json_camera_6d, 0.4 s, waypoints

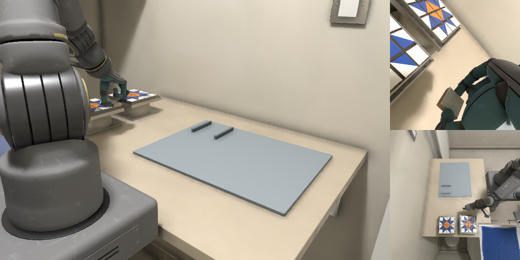R -220 -67 861, -3 93 36, 62 -27 74, 13, tips 15 22 91, 14 56 92, 5 38 53. Base. Camera 346, 3 -93 -36
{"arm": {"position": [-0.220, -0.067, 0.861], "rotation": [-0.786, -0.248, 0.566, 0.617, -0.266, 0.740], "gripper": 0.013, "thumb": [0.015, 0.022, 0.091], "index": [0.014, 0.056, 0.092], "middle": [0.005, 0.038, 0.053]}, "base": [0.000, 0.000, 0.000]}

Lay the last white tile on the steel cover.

{"arm": {"position": [-0.300, -0.065, 0.870], "rotation": [-0.778, -0.250, 0.576, 0.627, -0.260, 0.735], "gripper": 0.000, "thumb": [0.014, 0.027, 0.088], "index": [0.016, 0.049, 0.089], "middle": [0.005, 0.038, 0.053]}, "base": [0.001, 0.001, -0.001]}
